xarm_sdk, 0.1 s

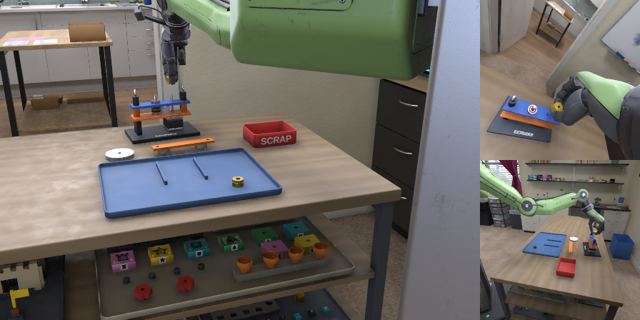R 662 -474 1005, 0 0 -100, 68 -73 0, 12, tips 15 32 124, 23 61 125, 6 57 125, -10 41 57. Base. Camera -135 445 1245, 51 -78 -36, -84 -54 -1
arm.set_servo_cartesian([661.5, -474.3, 1004.6, 180.0, -0.1, 43.2])
arm.set_gripper_position(109)
arm.move_thumb(14.7, 31.9, 124.0)
arm.move_index(23.3, 61.2, 125.5)
arm.move_middle(5.8, 57.4, 124.8)
arm.move_ring(-10.0, 41.3, 56.8)
base.move(0.0, 0.0, 0.0)

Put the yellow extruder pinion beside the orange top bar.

arm.set_servo_cartesian([645.9, -473.5, 1012.1, 180.0, -0.1, 40.4])
arm.set_gripper_position(2)
arm.move_thumb(15.8, 40.2, 121.9)
arm.move_index(22.4, 55.6, 123.7)
arm.move_middle(5.7, 55.4, 123.8)
arm.move_ring(-10.0, 42.3, 55.8)
base.move(-0.1, 0.0, 0.0)
